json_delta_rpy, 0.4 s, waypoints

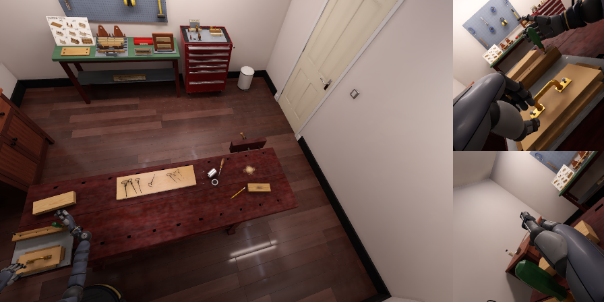R 648 -102 136, 18 97 16, 98 -19 11, 0, tips 64 95 80, 23 80 105, 5 84 111, -13 78 105, -32 69 91. L 412 44 75, 35 -13 -93, -87 33 -37, 20, tips 15 -29 125, 21 -64 125, 4 -64 125, -12 -65 122, -28 -67 110. Base. Camera 161 -905 1536, 47 -27 -84, -27 -95 15

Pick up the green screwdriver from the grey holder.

{"right": {"position": {"x": -22.9, "y": 41.4, "z": 2.8}, "rotation": {"roll": 0.0, "pitch": -1.0, "yaw": 0.0}, "index": {"index_x": 0.0, "index_y": 0.1, "index_z": 0.0}, "middle": {"middle_x": 0.0, "middle_y": 0.2, "middle_z": 0.0}, "ring": {"ring_x": 0.0, "ring_y": 0.1, "ring_z": 0.1}, "little": {"little_x": 0.0, "little_y": 0.1, "little_z": 0.0}}, "left": {"position": {"x": -0.1, "y": -0.2, "z": 0.0}, "grip": 0.22, "thumb": {"thumb_x": 0.2, "thumb_y": 0.1, "thumb_z": 0.0}, "index": {"index_x": 0.0, "index_y": 0.5, "index_z": 0.0}, "middle": {"middle_x": 0.0, "middle_y": 0.4, "middle_z": 0.0}, "ring": {"ring_x": 0.0, "ring_y": 0.4, "ring_z": 0.0}, "little": {"little_x": 0.1, "little_y": -0.1, "little_z": 0.0}}}
